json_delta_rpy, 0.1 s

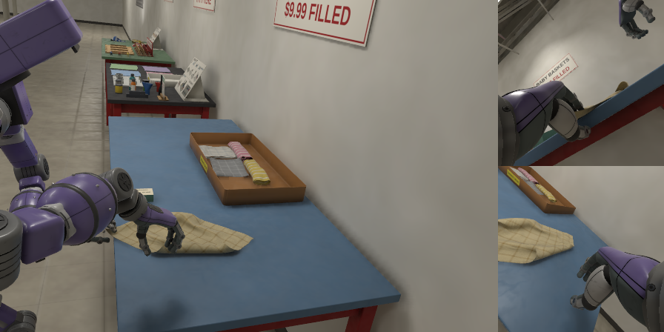R 479 -196 132, 7 2 -100, 96 28 7, 38, tips 15 20 124, 21 73 125, 4 74 125, -12 74 122. L 368 93 -5, 87 6 -49, -49 -4 -87, 25, tips 15 -27 124, 21 -66 126, 4 -67 125, -12 -65 122. Base. Camera 363 -1011 694, 34 86 -37, 94 -32 12

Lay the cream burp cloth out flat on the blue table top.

{"right": {"grip": 0.39}, "left": {"position": {"x": 1.9, "y": 0.5, "z": 2.0}, "grip": 0.18, "thumb": {"thumb_x": 0.0, "thumb_y": -1.1, "thumb_z": 0.0}, "index": {"index_x": 0.0, "index_y": 1.5, "index_z": 0.0}, "middle": {"middle_x": 0.0, "middle_y": 1.3, "middle_z": 0.0}}}
